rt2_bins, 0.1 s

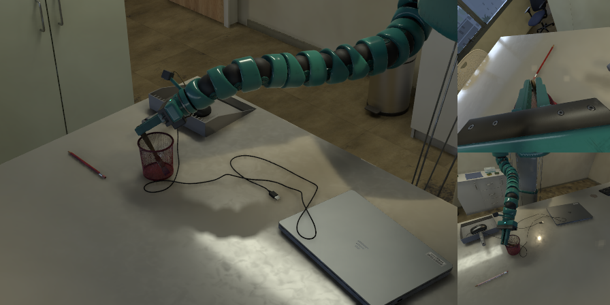R 889 233 119, 85 16 -50, -2 -94 -33, 11. Camera 612 1839 1136, 3 -83 -56, -100 -2 -1

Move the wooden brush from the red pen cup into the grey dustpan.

0 128 128 128 128 128 128 255
